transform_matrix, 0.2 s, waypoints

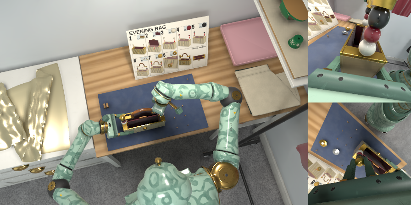R 463 -157 211, -1 0 -100, -66 75 1, 25. L 492 5 74, -17 -93 -33, -98 18 0, 80. Base. Camera 148 23 1386, 29 -13 -95, -40 -92 0
right matrix: -0.750 -0.662 -0.008 0.463 -0.662 0.750 0.000 -0.157 0.006 0.005 -1.000 0.211; gripper: 0.025
left matrix: -0.062 -0.984 -0.169 0.492 -0.321 0.180 -0.930 0.005 0.945 -0.004 -0.327 0.074; gripper: 0.080
base: 0.000 0.000 0.000

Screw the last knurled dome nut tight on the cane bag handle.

right matrix: -0.742 -0.670 -0.009 0.463 -0.670 0.742 0.000 -0.157 0.006 0.006 -1.000 0.212; gripper: 0.035
left matrix: -0.054 -0.984 -0.168 0.491 -0.321 0.176 -0.931 0.005 0.946 0.003 -0.325 0.074; gripper: 0.071
